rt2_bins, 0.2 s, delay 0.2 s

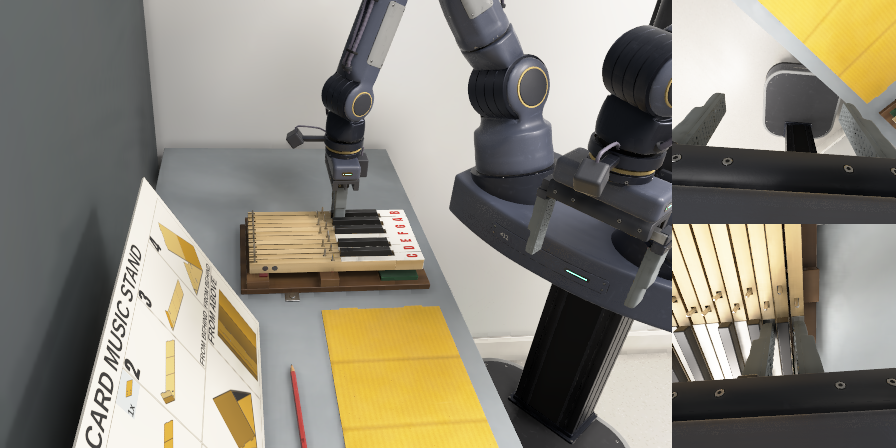R 317 -347 845, 0 0 -100, -58 -82 0, 18. L 428 145 1057, 0 0 -100, 0 -100 0, 110. Base. Camera 1021 337 1444, -60 -59 -54, -73 68 7

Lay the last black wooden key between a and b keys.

0 128 128 147 128 128 128 213 128 128 128 128 128 128 0 128 128 128
